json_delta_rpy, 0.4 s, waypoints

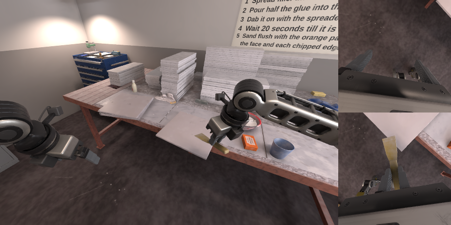R 424 -227 1000, 25 7 -97, 26 -97 0, 18. L 419 227 1000, 33 -9 -94, -26 -97 0, 110. Base. Head -9 34. Camera 127 -13 1337, 82 -13 -55, -16 -99 0

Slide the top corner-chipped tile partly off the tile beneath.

{"right": {"position": {"x": 0.3, "y": -1.4, "z": -0.1}, "rotation": {"roll": 0.2, "pitch": 0.2, "yaw": -0.3}, "grip": 0.00}, "left": {"position": {"x": 2.0, "y": -2.4, "z": -0.1}, "rotation": {"roll": 0.1, "pitch": 0.1, "yaw": 0.0}}, "base": {"forward": -24.9, "left": -0.6, "turn_left": 2.7}}
